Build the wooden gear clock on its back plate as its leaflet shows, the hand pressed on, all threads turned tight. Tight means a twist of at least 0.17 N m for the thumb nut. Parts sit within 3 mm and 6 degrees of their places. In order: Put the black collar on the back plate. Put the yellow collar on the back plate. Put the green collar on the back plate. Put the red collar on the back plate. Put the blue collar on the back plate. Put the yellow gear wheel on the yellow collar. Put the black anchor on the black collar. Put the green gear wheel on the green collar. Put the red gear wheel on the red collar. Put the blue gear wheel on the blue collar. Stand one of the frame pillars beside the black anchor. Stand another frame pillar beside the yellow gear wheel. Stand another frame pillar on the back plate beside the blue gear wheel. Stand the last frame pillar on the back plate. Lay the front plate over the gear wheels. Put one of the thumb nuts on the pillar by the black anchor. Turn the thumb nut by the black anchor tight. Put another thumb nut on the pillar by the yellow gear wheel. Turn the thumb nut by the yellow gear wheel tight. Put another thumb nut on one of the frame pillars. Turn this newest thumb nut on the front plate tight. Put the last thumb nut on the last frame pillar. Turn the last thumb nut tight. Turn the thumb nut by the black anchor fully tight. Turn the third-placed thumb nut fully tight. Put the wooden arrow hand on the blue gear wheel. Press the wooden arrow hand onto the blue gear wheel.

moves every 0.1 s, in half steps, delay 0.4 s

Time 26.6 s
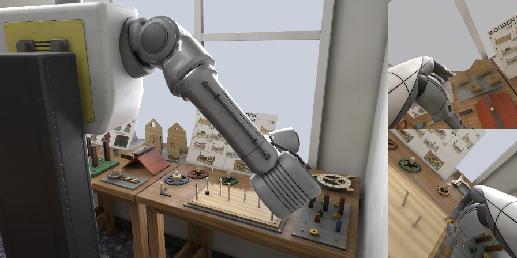C517 R564628488500600500533500594002t518538622i519564623m507548568r489546560e536574379 L427561593500600500467500406104t509510633i525388635m506387635r489387631e331493550

R395500561500492500500t500507498
R406498554t500507498
R426504542500496500500t500507498
R450516525t500507498
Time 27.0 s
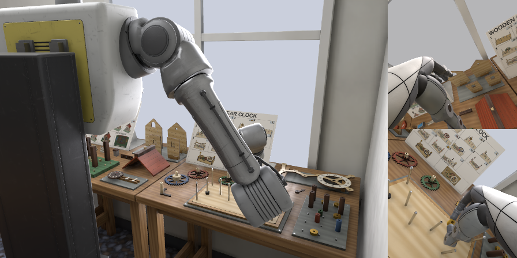C517 R538628503500600500528500596002t518538622i519564623m507548568r489546560e527585391 L427561593500600500467500406104t509510633i525388635m506387635r489387631e331493550

R475520513t500507498
R491512504t500507498
Rt500507498
Rt500507498
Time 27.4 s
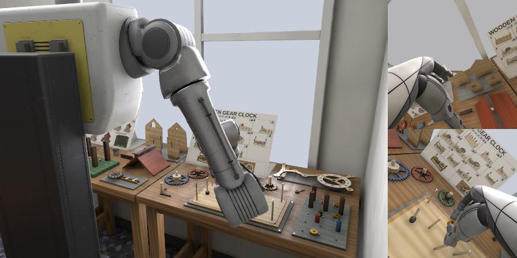C517 R524629511501600500525500597002t518538622i519564623m507548568r489546560e520592400 L426561593500600500467500406104t509510633i525388635m506387635r489387631e331493550

Rt500507498
Rt500507498
Rt499507497
R500500496t499507497
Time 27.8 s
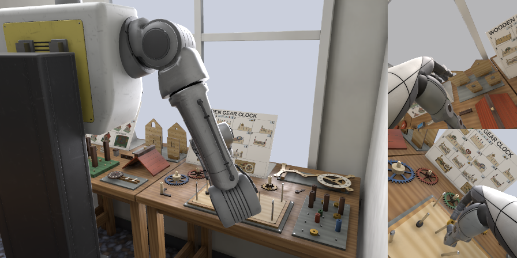C517 R521631513500600500525500597002t518538622i519564623m507548568r489546560e519592401 L427561593500600500467500406104t509510633i525388635m506387635r489387631e331493550

R502500495t499507498
Rt499507498
Rt499507498
Rt499507498
Rt499507498
R498502501t499507498
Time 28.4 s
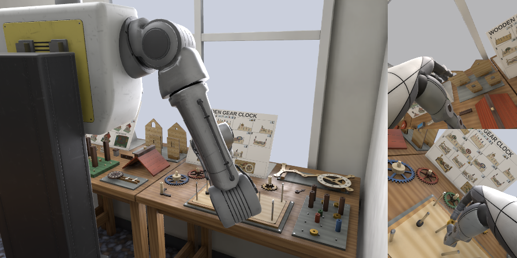C517 R522631512500600500525500597002t518538622i519564623m507548568r489546560e519592401 L427561593500600500467500406104t509510633i525388635m506387635r489387631e331493550

R499504503t499507498
R498506501t499507498
R499506498t499507497
R499508498t499508497
R499508498t499507497
R499506498t499507498i501492497
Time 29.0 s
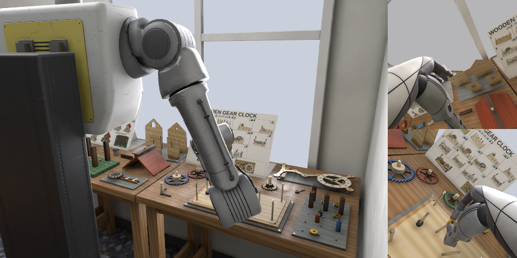C517 R522632513500600500525500597002t518538622i519564623m507548568r489546560e519592401 L427561593500600500467500406104t509510633i525388635m506387635r489387631e331493550

Rt499507498
Rt499507498
Rt499507498
Rt499507498
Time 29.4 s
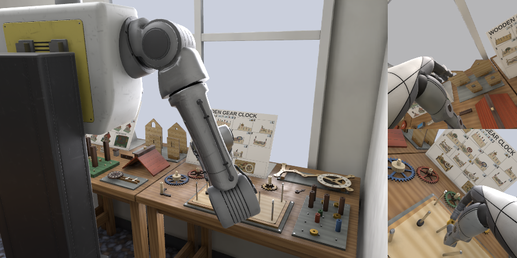C517 R522634513500600500525500597002t518538622i519564623m507548568r489546560e518593401 L427561593500600500467500406104t509510633i525388635m506387635r489387631e331493550

R499504498t499507498
R499512498t499507498
R499524498t499508498
R499534498t499508498
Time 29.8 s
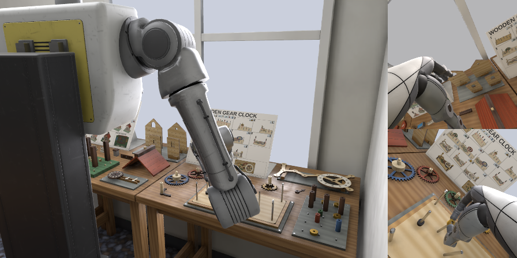C517 R522634513500600500525500597002t518538622i519564623m507548568r489546560e518593401 L427561593500600500467500406104t509510633i525388635m507387635r489387631e331493550

R499548498t499508498
R500556500t499508497
R500552500t499508497
R499538498t499508497
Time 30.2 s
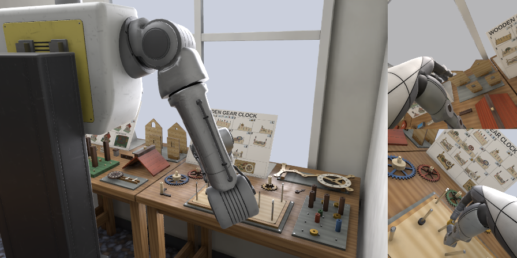C517 R522638513500600500525500597002t518538622i519564623m507548568r489546560e517593401 L427561593500600500467500406104t509510633i525388635m506387635r489387631e331493550

R499520498t499508497
Rt499508497
Rt499508498
Rt499508498
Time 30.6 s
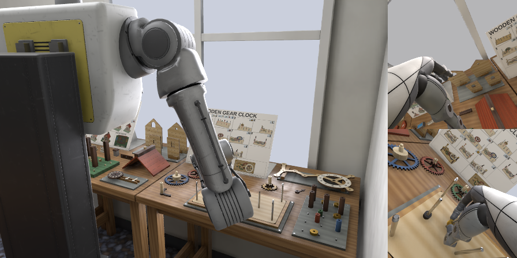C517 R522649513500600500525500597002t518538622i519564623m507548568r489546560e514594401 L427561593500600500467500406104t509510633i525388635m506387635r489387631e331493550

Rt499506498i501494497
Rt500502499i501498499
Rt500500499i500501500
Rt500499500
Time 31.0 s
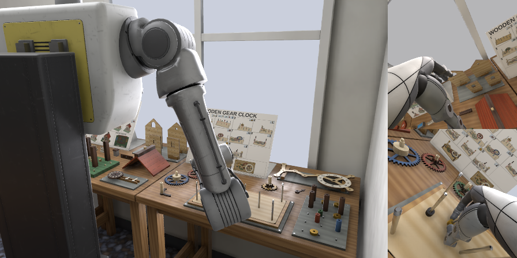C517 R522650513500600500525500597002t518538622i519564623m507548568r489546560e513594401 L427561593500600500467500406104t509510633i525388635m506387635r489387631e331493550

Ri500501500
Rt500499500i500501500
Rt499497500i499503500
Rt499493500i499507500m500499503r500499503
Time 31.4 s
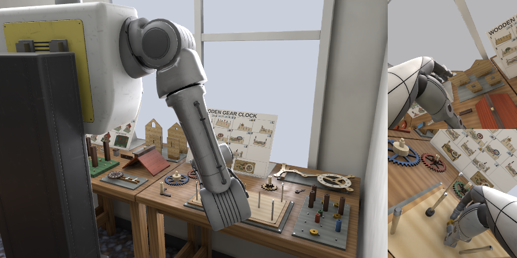C517 R522650513500600500525500597004t517536622i519565624m507548568r489546560e513594401 L427561593500600500467500406104t509510633i525388635m506387635r489387631e331493550

Ri499508500m500497506r500498506
Rm499499510r500497507
Ri500502500m499500508r500498507
Rm499501509r500499505
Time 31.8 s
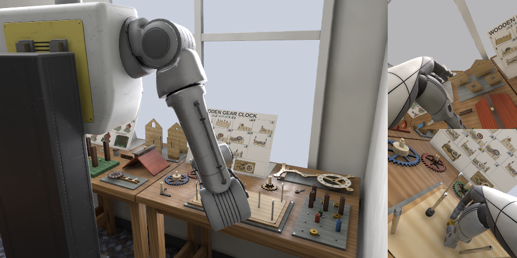C517 R521650513500600500525500597007t517534622i518567624m507548568r489546560e513594401 L427561593500600500467500406104t509510633i525388635m506387635r489387631e331493550

R501496497i500499500m500500503
R501480497
R499460498r500500501
R499438498
